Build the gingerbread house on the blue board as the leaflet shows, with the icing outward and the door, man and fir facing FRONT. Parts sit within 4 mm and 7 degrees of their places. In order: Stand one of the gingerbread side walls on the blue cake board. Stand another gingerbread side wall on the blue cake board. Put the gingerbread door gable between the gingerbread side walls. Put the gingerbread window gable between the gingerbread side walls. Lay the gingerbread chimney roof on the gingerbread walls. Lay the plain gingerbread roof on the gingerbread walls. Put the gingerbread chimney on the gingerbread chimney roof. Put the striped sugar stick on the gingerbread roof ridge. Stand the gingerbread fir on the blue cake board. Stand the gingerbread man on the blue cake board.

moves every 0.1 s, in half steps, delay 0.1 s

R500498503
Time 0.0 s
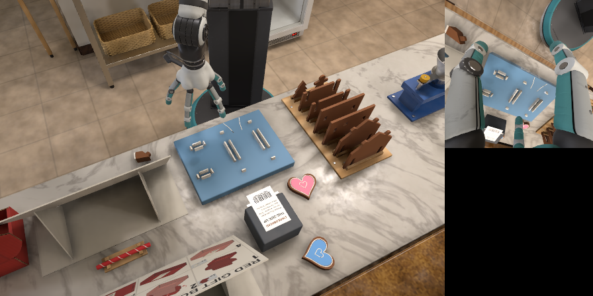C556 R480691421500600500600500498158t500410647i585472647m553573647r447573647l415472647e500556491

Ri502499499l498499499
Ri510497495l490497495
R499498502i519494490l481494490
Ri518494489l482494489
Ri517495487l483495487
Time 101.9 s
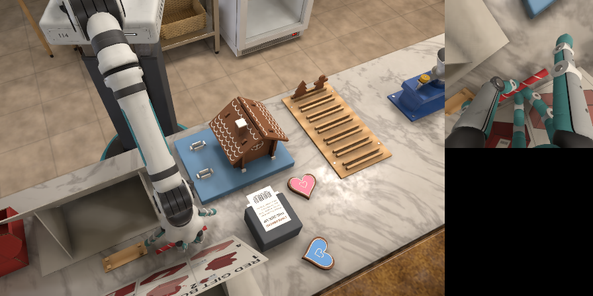C556 R471722327500600500545500411009t500487646i596469643m507510646r493510646l400468640e435598401

R499494502
hold
hold
R507486511
R517470520
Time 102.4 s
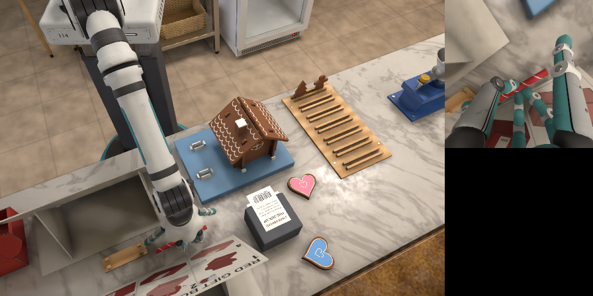C556 R472722327500600500545500411009t500487646i595470643m507510646r493509646l400468640e435598401

R536446535
R549426548500498500500
R555416559500494500500
R557416563502492501500
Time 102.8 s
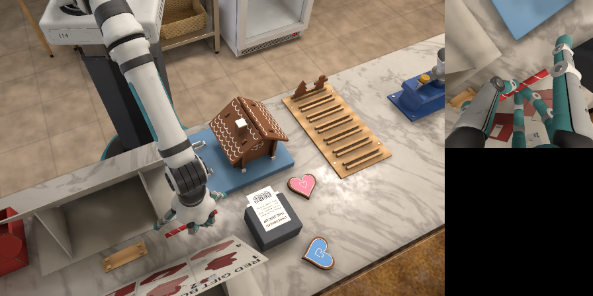C556 R482707337500600499547499412009t500487646i595470643m507510646r493509646l400468640e440583408

R557418566502488501500
R555420571500484500500m497493497
R554420576500480500500
R553422577503476500500
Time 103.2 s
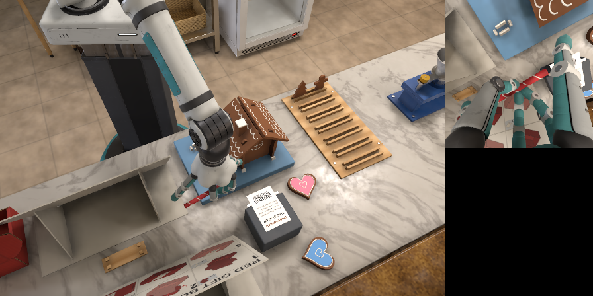C556 R494691350500600499555499416009t500487646i595470643m507510646r493509646l400468640e443572417

R553426580503474500500
R552428582500470500500
R549430582500468500500
R545436581503466500500
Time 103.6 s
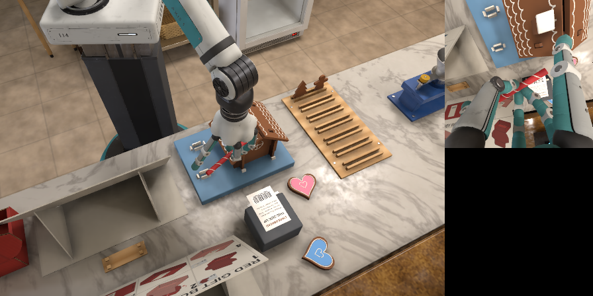C556 R505675368500600499572499430009t500487646i595470643m507509647r493509646l400468640e444559430

R538452576503464500500
R532466571500460500500
R525484567500454500500
R519498562500448500500
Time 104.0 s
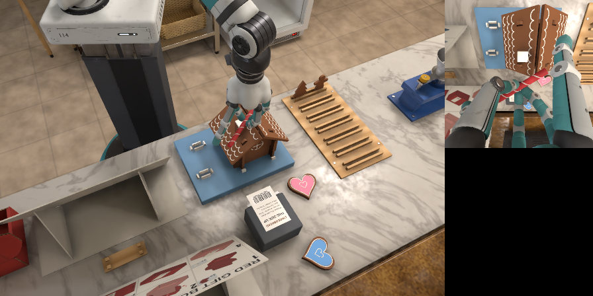C556 R514666384500600499589499455009t500487646i595470643m507509647r493509646l400468640e445552440

R511516556500444500500
R502528551502442501500
R497540547503438500500
R497544544501438498500
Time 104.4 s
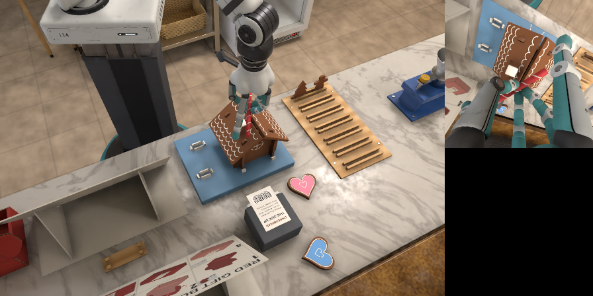C556 R516671396500600500600500497009t500487646i595470643m507509647r493509646l400468640e446550445

R495540540500444500500
R495534535500452500500
R497522526500466500500
R497512516498480499500
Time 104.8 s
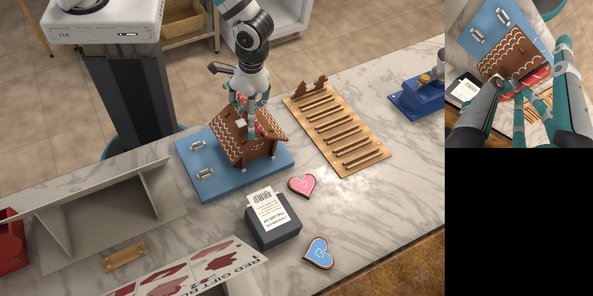C556 R515680405500600500592500539009t500487646i595470643m507509647r493509646l400468640e449552447

R496504507t500508496m497493495r502493496
hold
hold
R499502502502500501500
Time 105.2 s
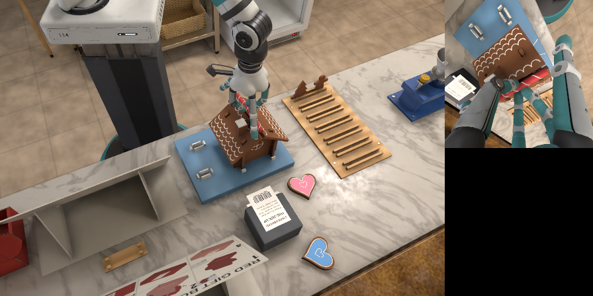C556 R515681406500600500591500542008t500487647i595470643m507509646r493509646l400468640e449551447

R499506502t500510495m498494497
R499510502502502501500
R497512500
R497510500
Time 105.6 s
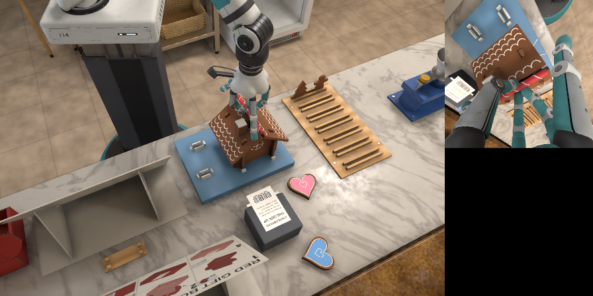C556 R515683406499600501591501542008t500487647i595470643m507509646r493509646l400468640e450553446

R499506502
hold
hold
R497500503t500507497i504498498m499495498r502495498
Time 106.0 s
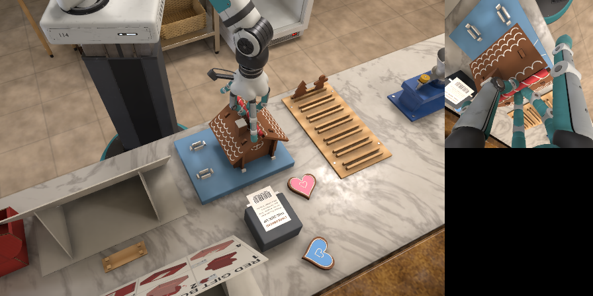C556 R515684405499600501591500541008t500487647i595470643m507509646r493509646l400468640e451554446

Rt500502499i501499499m499498499r501498499
R497502500t500500499i499500500m500501500r500501500
R497502500t500500499i497501502r499501500
Rt500500499i497501502m501501500
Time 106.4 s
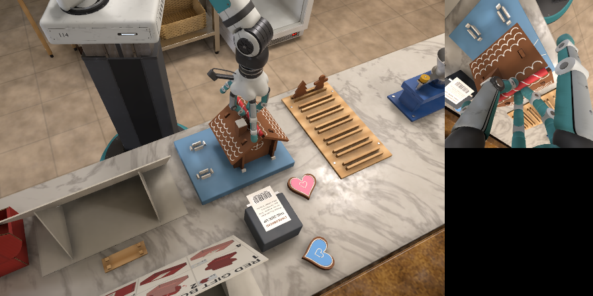C556 R515684405499600501591500541010t500485647i595469643m507509646r493509646l400468640e451554446

Ri497501502m501502500r499502500
Rt500498500i504499498m503504501r497504501l498499498
Rt500496499i510497493m504506501r495507501l494498496
Ri508497494m505507502r495508502l492497494
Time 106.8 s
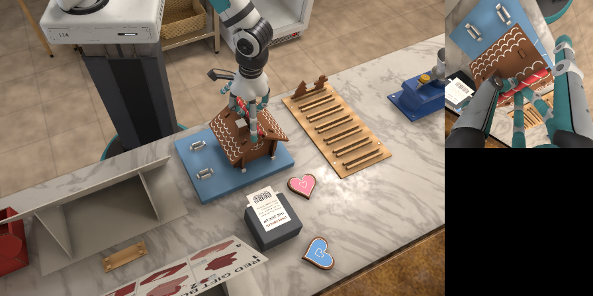C556 R515685405499600501591500541016t500482647i597469642m510512646r491512645l398467638e451554446

Rt500498500i511496492m502503501r497505502l491497493
Rm500501500r500501500l493498494
Ri513496489r501499500l495498496
Rt500501500l497499497
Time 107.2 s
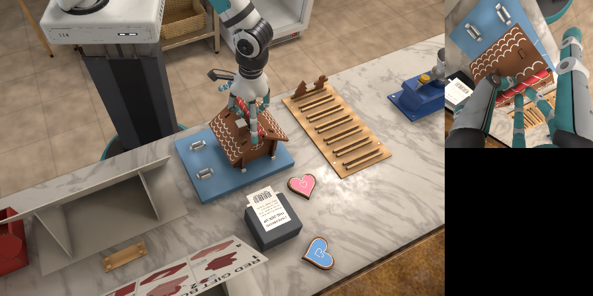C556 R515685405499600501591501541023t500480647i606465635m511516647r488516647l390464631e451554446

hold
Ri504499496
hold
R497496503i504499496
R497488503i506498494
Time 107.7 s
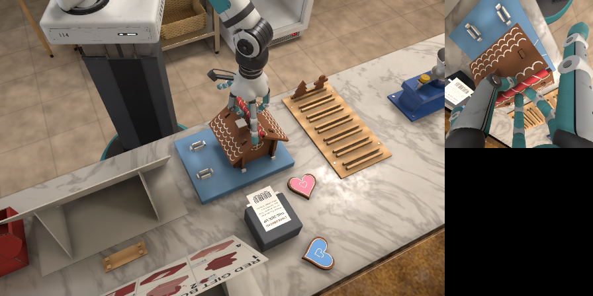C556 R515685405499600501591500541022t500481647i608465633m511515646r489515647l388463629e451554446

R499480502
R502468504i504499496
R508462512t500498500i504499496m501501500r499501500
R522472526t500495500m503504500r497504500
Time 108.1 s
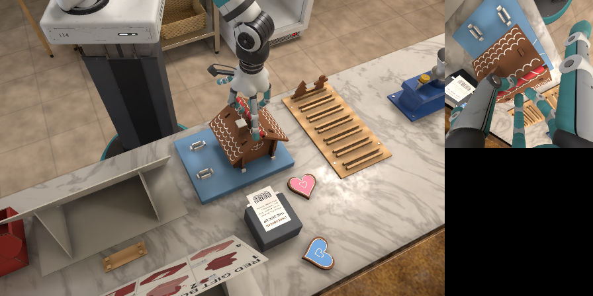C556 R516680406499600501591500541022t500481647i610465632m511515646r489515647l387463629e449552447

R538488539t500492500m505507500r495507500
R549506551t500492500m505507500r495507500
R557520563
R565530569
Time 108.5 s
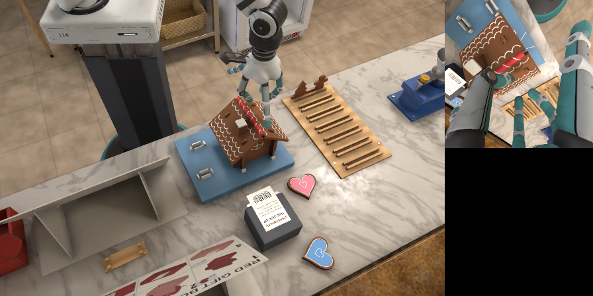C556 R525679415499600501591501541039t500472647i610465632m516522646r484522646l387463629e452553451

R568536572
R570542576500502497500
R571544577
R571542574
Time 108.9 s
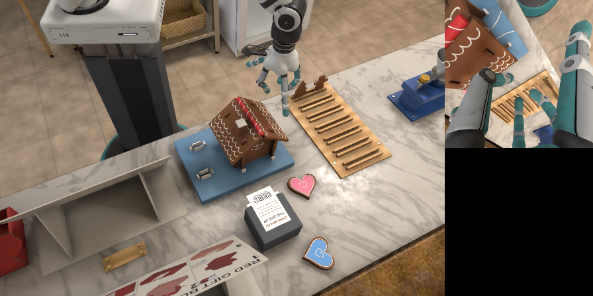C556 R543689434499600500591501541042t500471647i610465632m517523646r483523647l387463629e466564458

R568540572
R565538566
R557536560
R547528549
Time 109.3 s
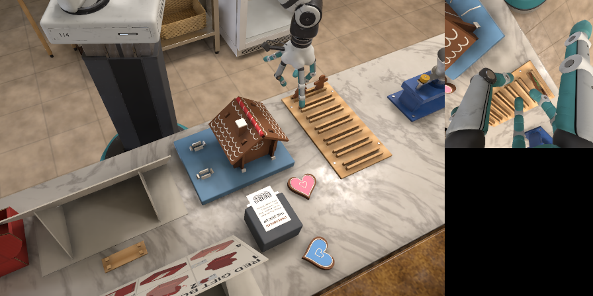C556 R558698449499600500591501541042t500471647i610465632m517523646r483523647l387463629e475576464

R536522538
R524514525
R514506511500500497500
R505502504
